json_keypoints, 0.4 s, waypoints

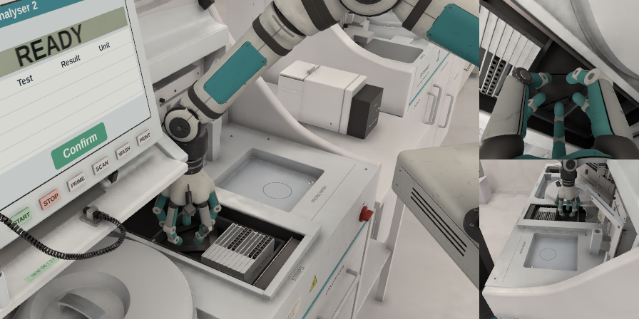R 375 524 48, -1 1 -100, 89 46 0, 51, tips 0 -33 146, 32 -11 147, 20 27 146, -19 27 147, -32 -10 147. Camera -553 695 792, 82 -24 -52, -26 -96 4
{"arm": {"points": [376.6, 522.3, 168.0, 344.1, 507.6, 48.1, 406.9, 539.8, 47.9], "thumb": [0.0, -33.3, 146.4], "index": [31.9, -10.6, 146.7], "middle": [19.8, 26.8, 146.5], "ring": [-19.4, 26.9, 146.7], "little": [-32.1, -10.0, 146.7]}}

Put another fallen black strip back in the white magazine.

{"arm": {"points": [377.3, 522.0, 135.2, 343.4, 508.2, 15.5, 406.3, 541.0, 14.9], "thumb": [0.0, -33.3, 146.5], "index": [31.9, -10.8, 146.3], "middle": [20.0, 26.9, 146.5], "ring": [-19.2, 26.9, 146.3], "little": [-32.3, -10.0, 146.7]}}
